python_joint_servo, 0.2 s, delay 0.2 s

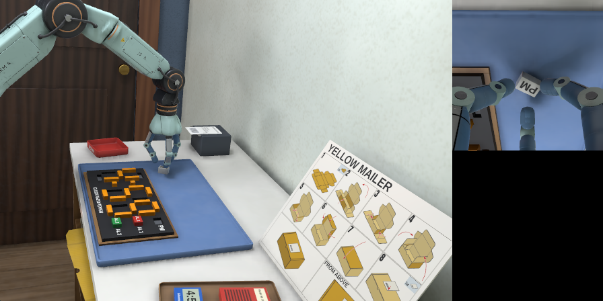R joints -25 32 85 -5 54 46, 489 236 904, 0 0 -100, 95 -31 0, 34, tips 0 -25 147, 22 12 146, -22 12 146. Torso joints 227. Base. Camera 417 -1121 1463, 18 92 -35, 98 -15 10
arm.servo_j([-0.441, 0.557, 1.490, -0.093, 0.941, 0.808])
arm.gripper.move(0.034)
arm.move_thumb(0.000, -0.025, 0.147)
arm.move_index(0.022, 0.012, 0.146)
arm.move_middle(-0.022, 0.012, 0.146)
torso.move(0.227)
base.move(0.000, 0.000, 0.000)

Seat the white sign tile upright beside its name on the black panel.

arm.servo_j([-0.439, 0.576, 1.501, -0.094, 0.909, 0.811])
arm.move_thumb(0.000, -0.025, 0.146)
arm.move_index(0.021, 0.012, 0.147)
arm.move_middle(-0.021, 0.013, 0.147)
